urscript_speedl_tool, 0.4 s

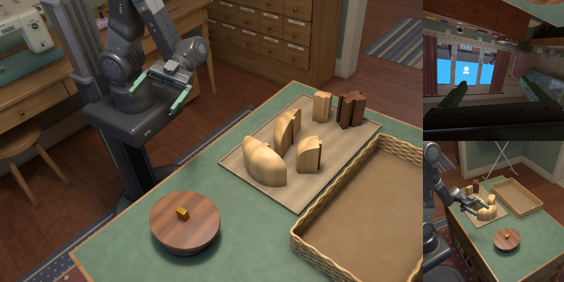R -218 500 722, -43 7 -90, 88 27 -40, 110. Base. Camera 840, -9 67 73, 99 14 0

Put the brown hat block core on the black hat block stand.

speedl(in_tool([0.000, 0.000, 0.001, 0.00, 0.00, 0.00]), a=5)
rq_move(0)
set_base([0.010, 0.078, -0.062])
